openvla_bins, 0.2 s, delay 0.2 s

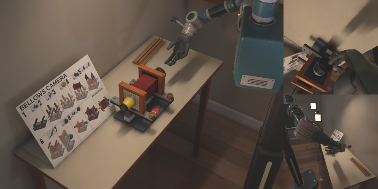R 127 -186 1837, -61 52 -60, 0 75 66, 71, tips 15 4 124, 24 89 126, 6 89 125, -10 40 66, -21 39 60. Base. Camera 1293, 0 -74 -67

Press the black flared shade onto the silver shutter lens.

128 128 128 128 128 128 189 128 128 128 128 128 128 128 128 128 128 128 128 128 128 128 128 128 128
